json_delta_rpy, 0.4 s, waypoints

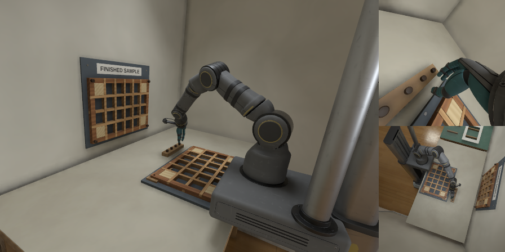R 518 -295 869, 0 1 -100, 18 -98 0, 28, tips 13 19 104, 20 60 105, 5 59 105. Base. Camera 71 606 1236, 39 -88 -27, -90 -43 9

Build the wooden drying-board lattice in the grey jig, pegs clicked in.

{"arm": {"position": {"x": 27.2, "y": 2.0, "z": -3.1}, "rotation": {"roll": -0.1, "pitch": 0.0, "yaw": -11.6}, "thumb": {"thumb_x": 0.0, "thumb_y": -0.3, "thumb_z": 0.0}, "index": {"index_x": 0.1, "index_y": -0.7, "index_z": 0.1}, "middle": {"middle_x": 0.0, "middle_y": -0.4, "middle_z": 0.1}}}
